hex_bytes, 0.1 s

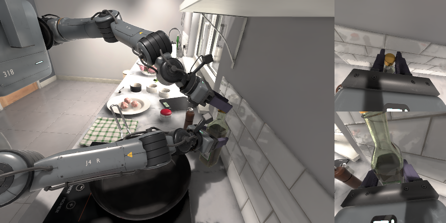R 208 360 459, 77 28 57, 59 0 -81, 64. L 205 230 455, 90 43 -2, -2 0 -100, 31. Base. Camera 492, 4 51 86, 100 -8 0

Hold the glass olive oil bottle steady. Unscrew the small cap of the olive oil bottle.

8008008008008008006878018067FD8097F27E5810800800800
